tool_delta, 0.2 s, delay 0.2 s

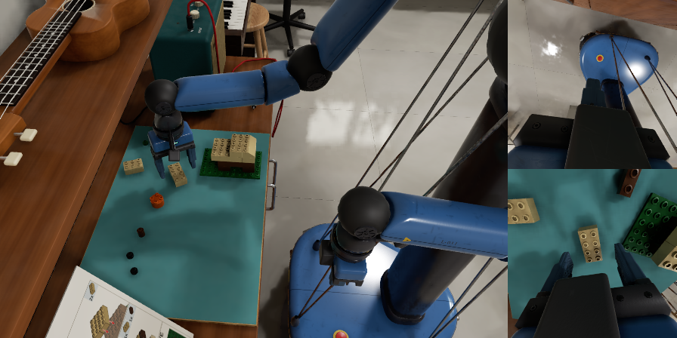R -187 754 658, 0 100 0, 90 0 43, 70. L 168 703 333, 0 100 0, 7 0 100, 0. Base. Camera 1510, 1 76 65, 100 -1 0

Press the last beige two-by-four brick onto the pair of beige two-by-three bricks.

R500499523500500500475 L500500500500500500501 B500500500
